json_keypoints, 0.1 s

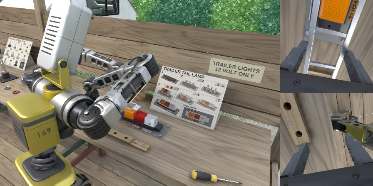R 208 24 921, 0 0 -100, -98 -21 0, 66. L 447 97 929, 5 2 -100, -98 -21 -6, 69. Base. Camera -264 -707 1514, 66 60 -44, 68 -73 3
{"right": {"points": [208.0, 24.0, 1041.1, 249.9, 32.7, 921.0, 165.5, 14.9, 921.2]}, "left": {"points": [440.7, 94.7, 1049.2, 403.7, 87.8, 926.9, 490.5, 106.1, 931.8]}, "base": [0.0, 0.0, 0.000]}

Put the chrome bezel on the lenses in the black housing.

{"right": {"points": [208.0, 23.7, 1041.1, 249.9, 32.6, 921.0, 165.5, 14.8, 921.2]}, "left": {"points": [449.3, 44.5, 1051.1, 419.3, 38.5, 928.6, 496.3, 54.7, 934.3]}, "base": [-0.1, -0.1, 0.000]}
